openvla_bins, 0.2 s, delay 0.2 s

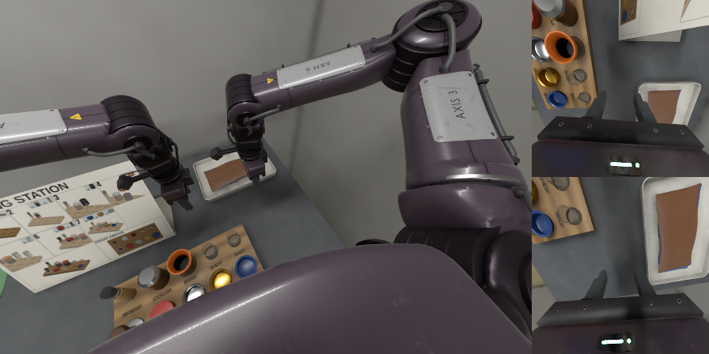R -42 4 577, 0 58 82, -36 -76 54, 48. L -237 65 533, 0 58 81, -36 -76 54, 48. Base. Camera 658, 0 -58 -81

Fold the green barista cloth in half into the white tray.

129 128 128 128 128 128 112 129 128 128 128 128 128 112 127 136 128
